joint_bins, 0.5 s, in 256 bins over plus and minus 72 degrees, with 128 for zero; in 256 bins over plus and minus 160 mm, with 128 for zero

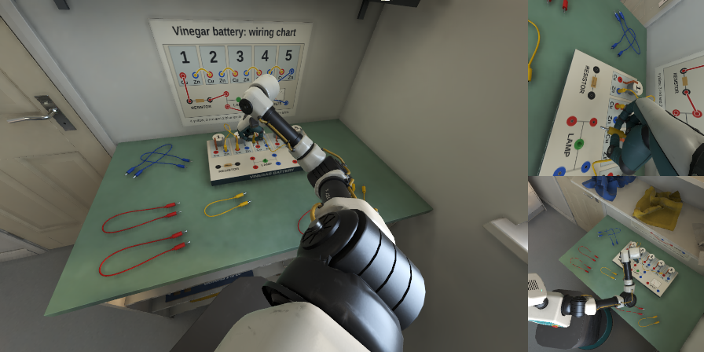R joints 28 56 103 54 -100 -20, 458 -506 975, -17 -36 -92, 88 37 -31, 1, tips 18 35 106, 19 56 108, 7 45 63, -10 43 56, -22 42 51. Torso joints 304. Base. Head -50 45. Camera 76 -68 1403, 40 -54 -74, -77 -64 5

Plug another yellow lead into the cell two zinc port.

135 130 105 162 136 52 0 128 128 128 128 128 128 128 128 128 128 128 128 128 128 128 128 128 128 128 128 128
